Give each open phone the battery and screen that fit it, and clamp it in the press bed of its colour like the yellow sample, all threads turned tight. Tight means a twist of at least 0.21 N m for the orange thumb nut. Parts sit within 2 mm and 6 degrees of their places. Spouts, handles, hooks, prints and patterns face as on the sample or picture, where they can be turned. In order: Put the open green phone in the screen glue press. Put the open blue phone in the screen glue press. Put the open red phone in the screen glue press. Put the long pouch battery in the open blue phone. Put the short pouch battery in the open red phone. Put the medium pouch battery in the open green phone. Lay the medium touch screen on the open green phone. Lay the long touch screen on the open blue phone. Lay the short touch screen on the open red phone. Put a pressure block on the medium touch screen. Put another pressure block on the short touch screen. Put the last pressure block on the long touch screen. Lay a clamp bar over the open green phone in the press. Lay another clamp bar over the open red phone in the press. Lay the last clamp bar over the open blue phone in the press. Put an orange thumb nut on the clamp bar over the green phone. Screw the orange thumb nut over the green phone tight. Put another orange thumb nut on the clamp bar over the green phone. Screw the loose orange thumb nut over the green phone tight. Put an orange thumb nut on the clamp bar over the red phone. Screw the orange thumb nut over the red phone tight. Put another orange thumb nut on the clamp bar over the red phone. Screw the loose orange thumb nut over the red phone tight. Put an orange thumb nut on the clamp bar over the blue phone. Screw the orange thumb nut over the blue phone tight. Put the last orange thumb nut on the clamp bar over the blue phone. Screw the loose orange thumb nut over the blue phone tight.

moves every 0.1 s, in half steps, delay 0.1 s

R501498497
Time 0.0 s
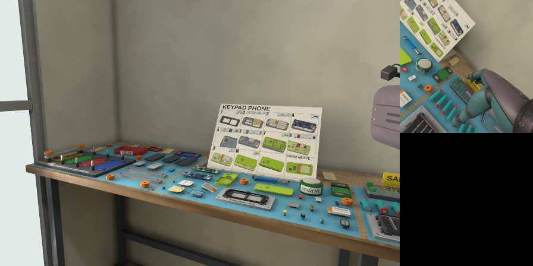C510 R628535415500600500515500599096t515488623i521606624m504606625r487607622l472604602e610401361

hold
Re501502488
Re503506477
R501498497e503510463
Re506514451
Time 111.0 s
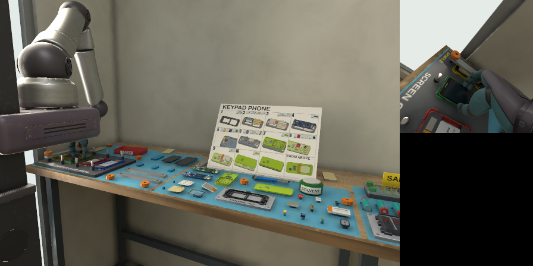C510 R363577520500600500409500542042t515518625i523575625m506576626r490540566l478539560e385442483

Rm500499499
hold
hold
R501490497t500491499i500509500m500509500
R501476497
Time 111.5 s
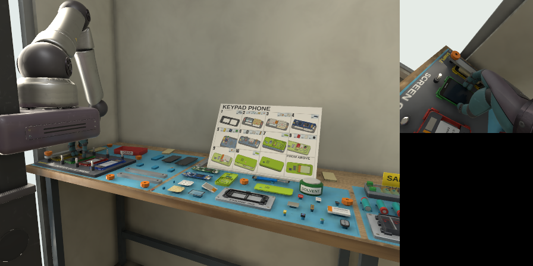C510 R363577520500600500409500542042t515518625i523576625m506576625r490540566l478539560e385442483

R507450497t500493500
R519428498
R555422499m500501500
R591432502
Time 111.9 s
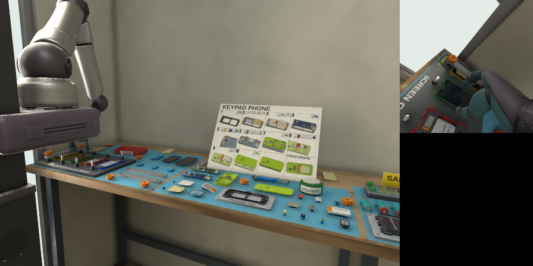C510 R364570520500600500409500542059t515509624i523584625m506584625r490540566l478539560e386438480

R624454503
R642476504
R648490503
R648496503
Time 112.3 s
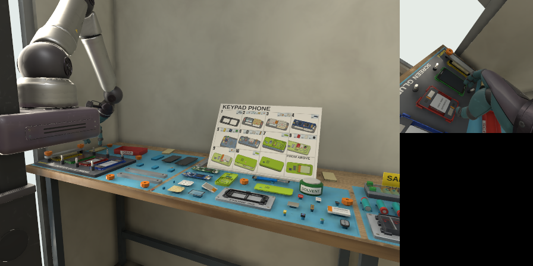C510 R382562521500600501409500542060t515509625i523584625m506584625r490540566l478539560e392432476

R650498502
R650498502
R650500502
R650500502
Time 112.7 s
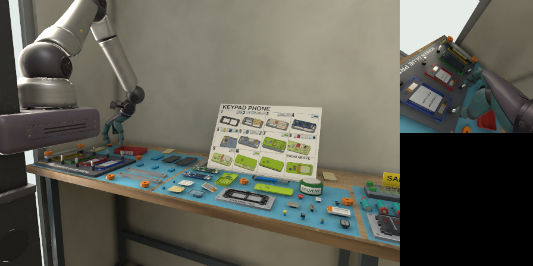C510 R404562522500600500409500542060t515509625i523584625m506584625r490540566l478539560e402434479

R651498504
R650498502
R651498504
R650500502500498500500
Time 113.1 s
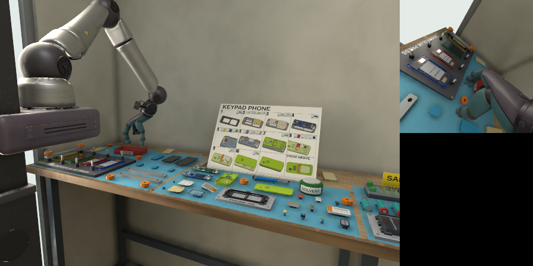C510 R427562523500600500409500542060t515509625i523584625m506584625r490540566l478539560e413439481

R650500502
R650500502
R650500502
R650500502
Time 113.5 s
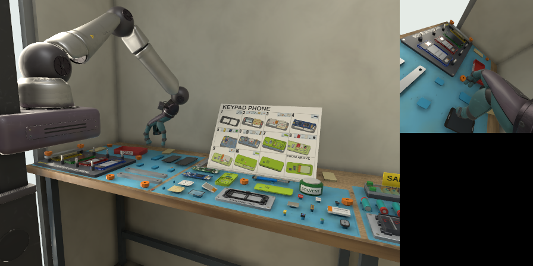C510 R450562524500600500409500541060t515509625i523584625m506584625r490540566l478539560e424446483

R648506503
R641514502
R617524502
R588532500
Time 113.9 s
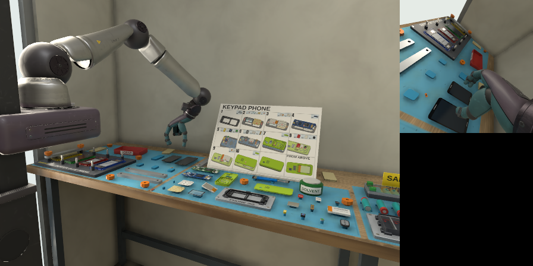C510 R473564525500600500409500541060t515509625i523584625m506584625r490540566l478539560e437457483

R553532500
R526528499
R511518500
hold
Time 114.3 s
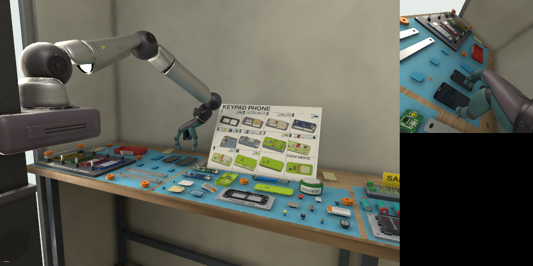C510 R481568525500600500409500541060t515509625i523584625m506584625r490540566l478539560e445466482

hold
hold
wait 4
R499508498
R499520498
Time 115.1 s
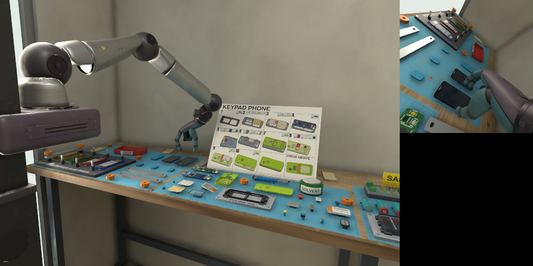C510 R482569525500600500409500541060t515509625i523584625m506584625r490540566l478539560e446467482

R497542499
R498558501
R498560501
R499554498
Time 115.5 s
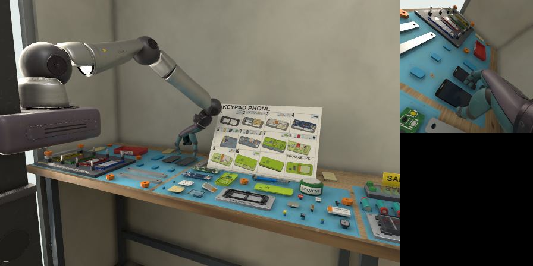C510 R482576525500600500409500541060t515509625i523584625m506584625r490540566l478539560e446471483

R499538498
R499524498
R499512498
hold
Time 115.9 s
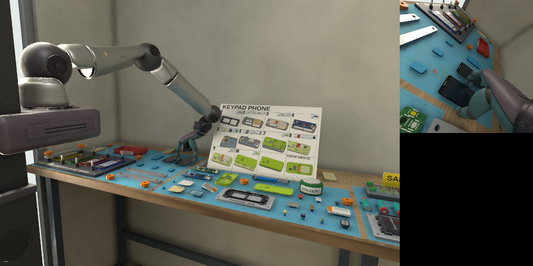C510 R482582525500600500409500541060t515509625i523584625m506584625r490540566l478539560e448476483

hold
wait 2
Rt500505500i500494500m500495500
hold
Ri500494500m500495500
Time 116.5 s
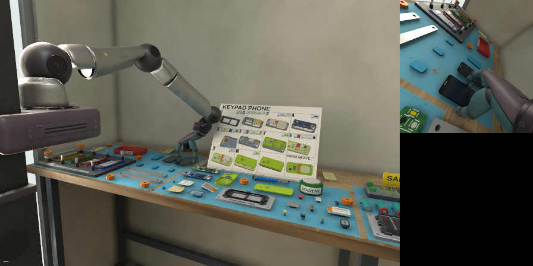C510 R482582525500600500409500541055t515511625i523581625m506582625r490540566l478539560e448477483

Rt500501500i500500501m500499500
Rt500506499i500498500m500498499r500500499l501500498
Rr500500497l501500497
Rt500507500i500496500
Ri500496500m500497500r500500497l500500497
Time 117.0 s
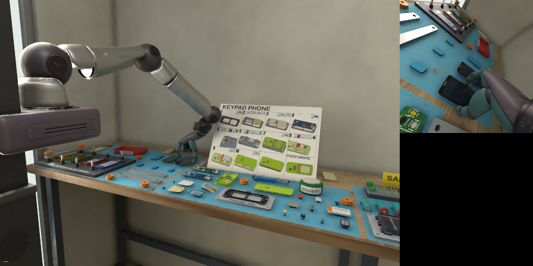C510 R482582525500600500409500541054t515512624i524581625m506581625r490540565l479539558e448477483

Rr500500497
Rr500500497l500500498
R499496498
R499490498r500501498l500501499
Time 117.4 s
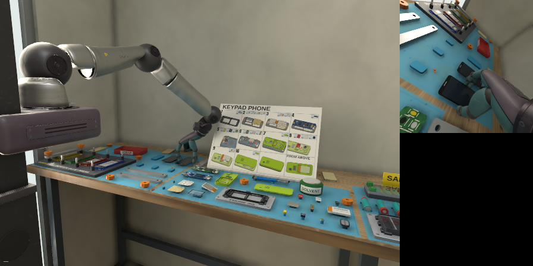C510 R482582525500600500409500541053t515512625i524580626m506581625r490540561l479539555e448477483

R499480498
R499466498
R494446496
R484422494
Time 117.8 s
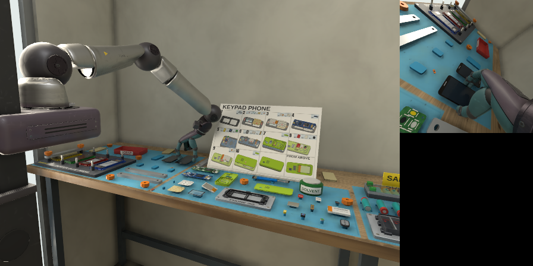C510 R482580525500600500409500541053t515512625i524580626m506581625r491541559l479540554e447475483

R462408489e464410494
R431410479
R398428469
R375454462t501506500r499501499l500501499
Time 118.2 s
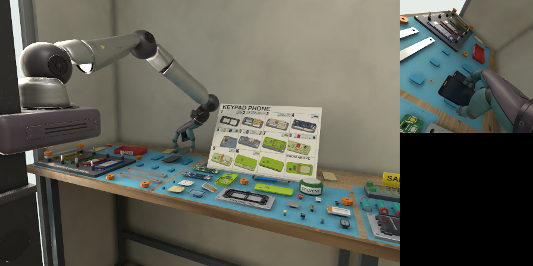C510 R478568524500600500409500541053t515512625i524580626m506581625r491541559l479540554e443463483

R363476459
R358490459
R357496457
R357498457
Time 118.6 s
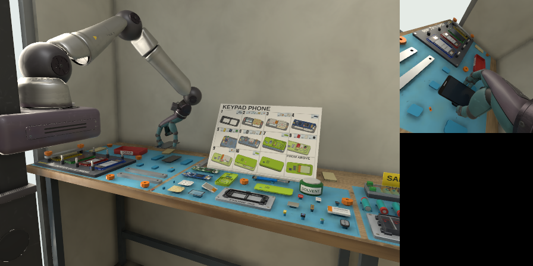C510 R458563519500600501409500541053t515512625i524580626m506581625r490542558l478541553e430448482

R357498457
R357498455
R357498455
R357498455
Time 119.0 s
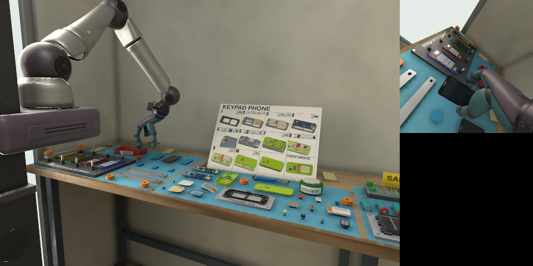C510 R436562513500600500409500541053t515512625i524580626m506581625r490542558l478541553e419439480

R359504456
R362512457
R377526461
R404542469
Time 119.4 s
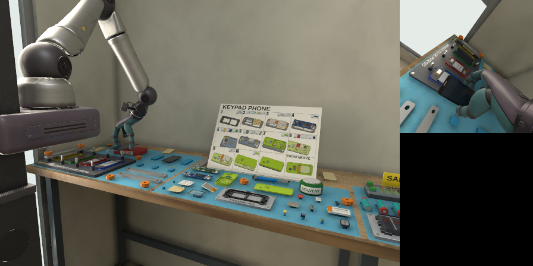C510 R414563506500600500409500541053t515512625i524580626m506581625r490542558l478541553e409433477

R439548477
R469546485
R486532493
hold
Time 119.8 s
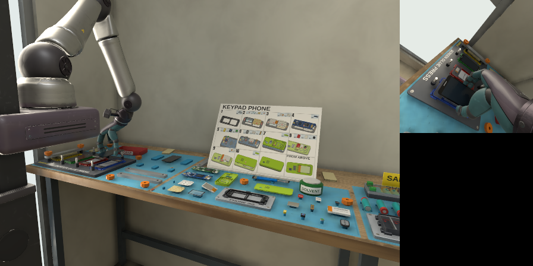C510 R402570503500600500409500541053t515512625i524580626m506581625r490542558l478541553e406435479

R499508498
hold
hold
hold
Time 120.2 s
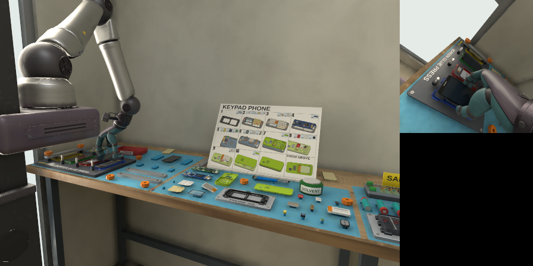C510 R401572502500600500409500541053t515512625i524580626m506581625r490542558l478541553e407437480

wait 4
R501502497500502500500
R501508497
R501518497
R502522499
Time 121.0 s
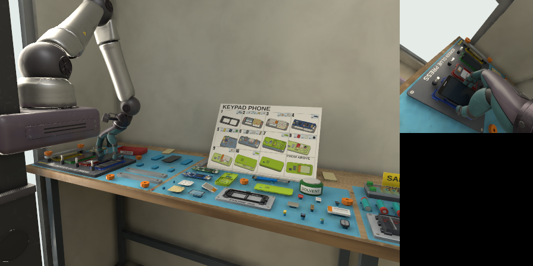C510 R401573502500600500409500542053t515512625i524580626m506581625r490542558l478541553e407437481

R502524499
R501524497
R501520497
R501514497
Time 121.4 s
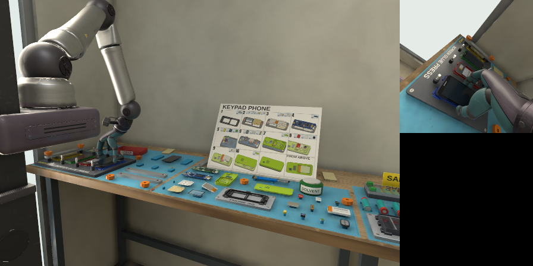C510 R402577503500600500409500542053t515512625i524580626m506581625r490542558l478541553e408440483

R499508498
hold
hold
hold
hold
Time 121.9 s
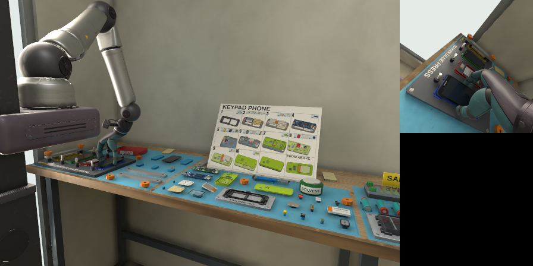C510 R401578503500600500409500542053t515512625i524580626m506581625r490542558l478541553e408442484

Rt501503500i499498500m500499500
Rt500501500i500500501m500499500
Rt500498500i500502500m500502500
Rt500497500i500503500m500503500
hold
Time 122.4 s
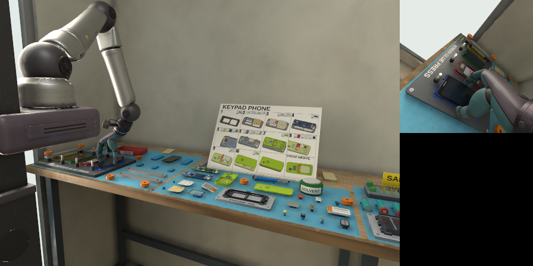C510 R401578503500600500409500542056t515510625i524582626m506582625r490542558l478541553e408442484

Rt500499500i500502500m500502500r500500502l500500501
R501498497l500500502
R501494497l501498505
R501490497r500500502l501498503
R501486497r500500502l501499503
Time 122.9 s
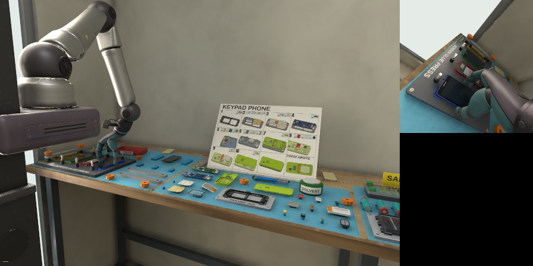C510 R401578503500600500409500542060t515509625i524584626m506584625r490542560l478540557e408442484

R501488497r500500502
R501490497r500500502l500500502
Rr500500502
Rr500500502
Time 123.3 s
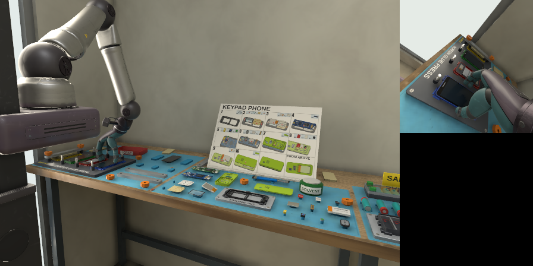C510 R401576503500600500409500542060t515509625i524584626m506584625r490541563l478539559e408440483

hold
Rr500499501
Rr500499501
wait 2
Rt500510500i500491500m500495500r500500501
hold
Rt499503499i500496499m500495500
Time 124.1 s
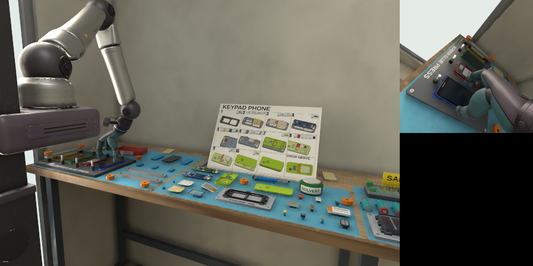C510 R401576503500600500409500542052t515514625i524579626m506582625r490540566l478539560e408440483

Rt499503499i500498499m500495500
Rt500503499i500497499m500498499r500500499
Rt500502500i500499500m500497500r500499500
Rt500502500i500499500m500498500r500500499
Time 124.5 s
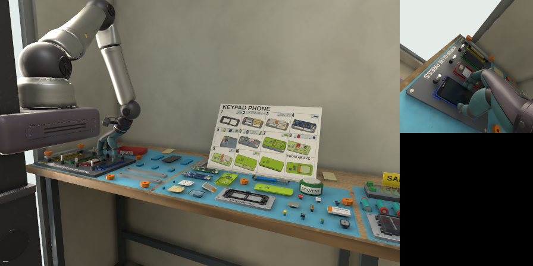C510 R401576503500600500409500542042t515518624i524575625m506577625r490540566l478539560e408440483

Rt500499500i500501500m500501500r500500501
R501502497m500500501
R501504497t500499500m500500501
R503506497m500499500
R501506497r500500499
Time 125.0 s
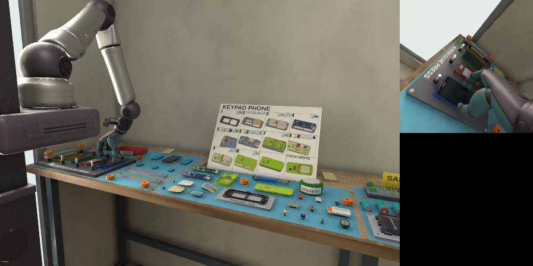C510 R401577503500600500409500542042t515518624i524575625m506576626r490540567l478539560e408440483

R503506497
R504502498
R504502498
R498502496
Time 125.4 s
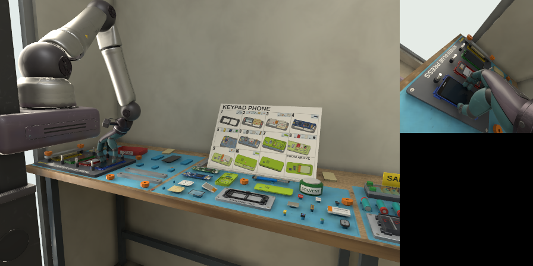C510 R402577503500600500409500542042t515518624i524575625m506575625r490540566l478539560e408441483

hold
R499502494
R502500495m500501501
R502500499
hold
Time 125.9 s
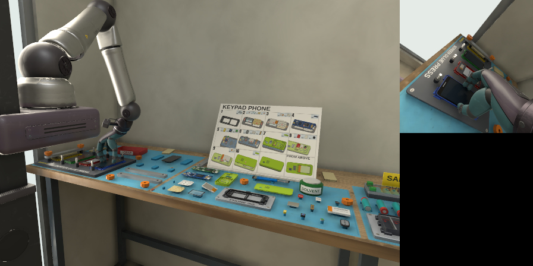C510 R402577502500600500409500542042t515518624i524575625m506575625r490540566l478539560e408441483

R502502499m500501501
R501500497m500502501
R501496497
R501494497
R501494497
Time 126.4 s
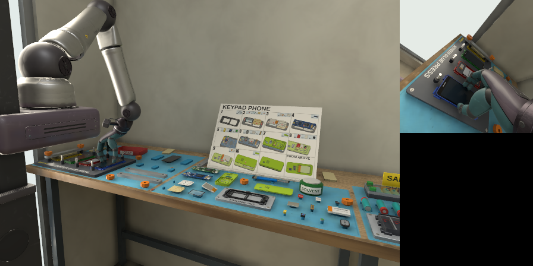C510 R402577503500600500409500542042t515518624i524575625m506575625r490540566l478539560e408441483

hold
Rm500499500
hold
hold
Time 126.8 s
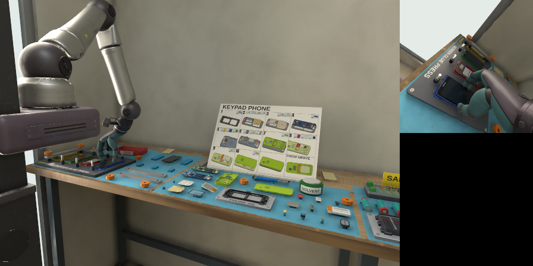C510 R402577503500600500409500542042t515518624i524575625m506576626r490540566l478539560e408440483

R501490497t500494500i500506500m500506499
R501478497
R504452500
R515432504
R544424520
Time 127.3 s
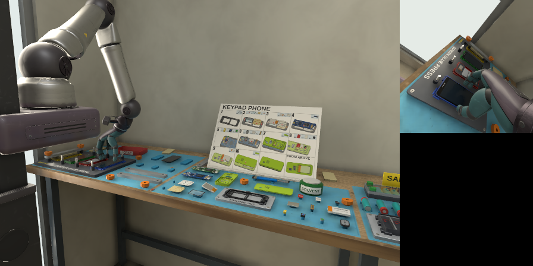C510 R402574503500600500409500542053t515513624i524581625m506581625r490540566l478539560e408438482

R575432534
R604452550
R620472555
R628486558
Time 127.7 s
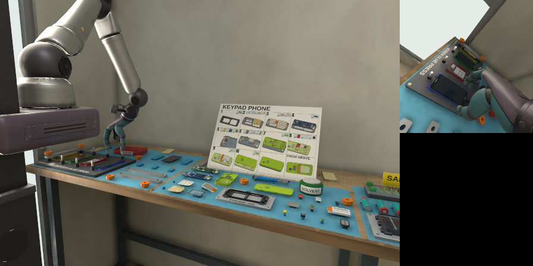C510 R410564507500600500409500542054t515512624i524581625m506582625r490540566l478539560e408432477

R630494559
R630498559
R631500561
R631500561500498500500
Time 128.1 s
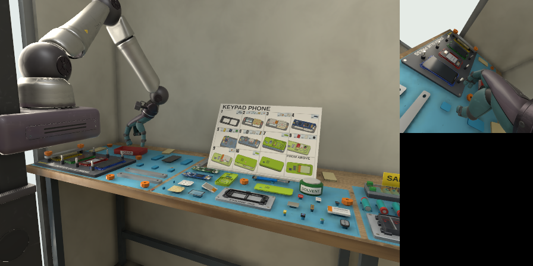C510 R430562516500600500409500542054t515512624i524581625m506582625r490540566l478539560e416438480

R631500561
R628506558
R620516555
R599526545
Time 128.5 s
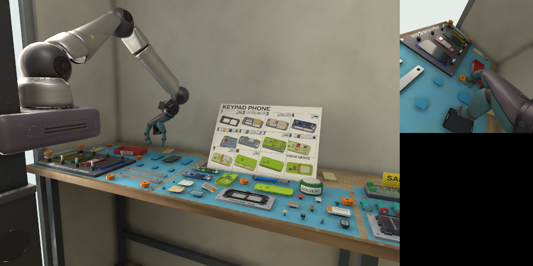C510 R450562526500600500409500541054t515512624i524581625m506582625r490540566l478539560e425449484

R572532533
R544532520
R522526510
R510518502
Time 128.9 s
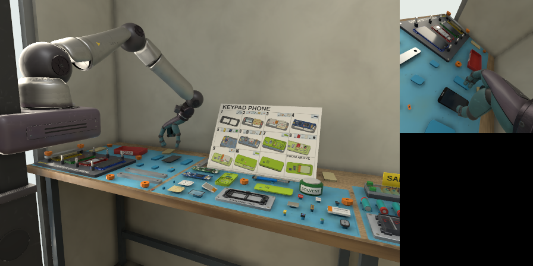C510 R463567532500600499409500541054t515512624i524581625m506582625r490540566l478539560e434460486

hold
hold
R499500498
hold
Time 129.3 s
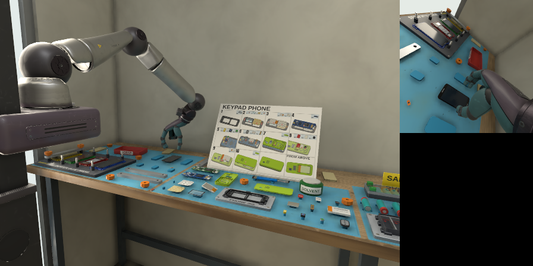C510 R464569533500600500409500541054t515512624i524581625m506582625r490540566l478539560e435462487

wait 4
R499508498
R499520498
R499540498
R499556498
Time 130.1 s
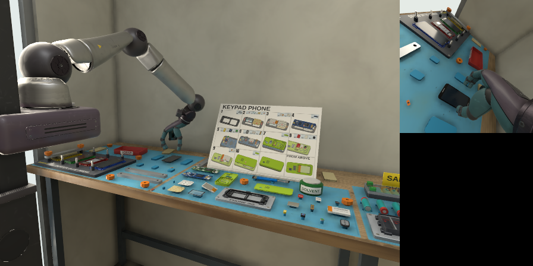C510 R464571533500600500409500541054t515512624i524581625m506582625r490540566l478539560e435463487

R499560498
R499554498
R501538497502502499500
R501524497
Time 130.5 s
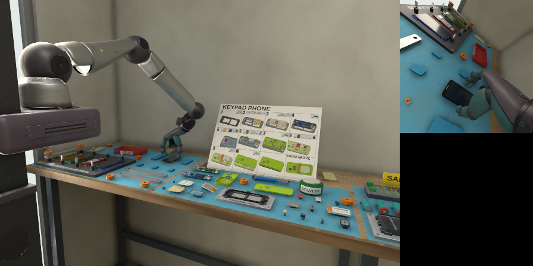C510 R464580533500600500409500541054t515512624i524581625m506582625r490540566l478539560e437469488

hold
R499506498500500500500
hold
R499500498
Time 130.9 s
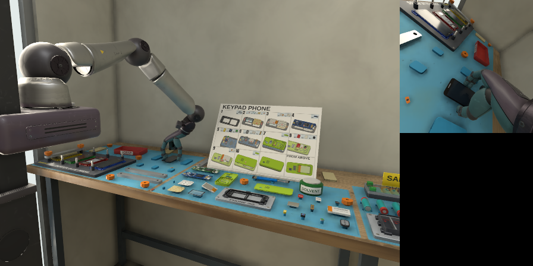C510 R464582533500600500409500542054t515512624i524581625m506582625r490540566l478539560e437471488

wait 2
Rt500506500i500495500m500496500
hold
Rt500506500i500495500m500496500
Rt500501500i500500501m500500501
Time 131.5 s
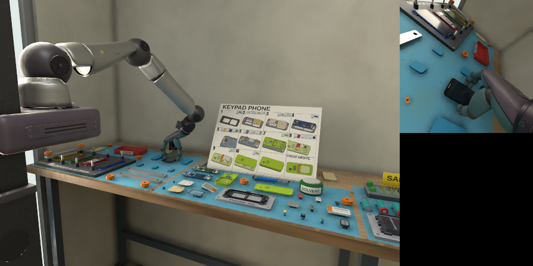C510 R464582533500600500409500542048t515515624i524579625m506579625r490540566l478539560e437471488

Rt501506500i500498500m500498500r500500499l501500499
Rr500500497l501500497
Rt501507499i499496499m500497499
Rm500497499r500500497l500500497
Rr500500497
Rl500501498
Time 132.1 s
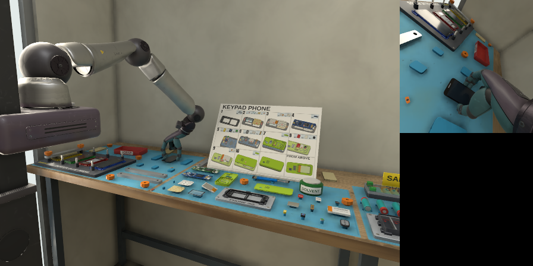C510 R464582533500600500409500542047t515516624i523578625m506579625r490540563l479539556e437471488

R499494498t500507500r500501498l500501498
R499488498
R499478498
R499466498i500497500r500501499
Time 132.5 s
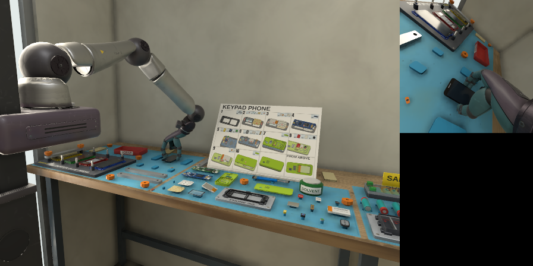C510 R464581533500600500409500542047t515516625i523578625m506578625r490541560l478540554e437471488

R494446496
R484420494
R461408487e464414483
R428410478
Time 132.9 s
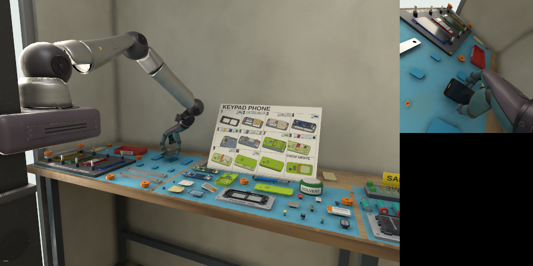C510 R463573533500600500409500542047t515516625i524579625m506579625r490541559l478540554e435466488

R396430470
R374456465
R362476462
R357490460
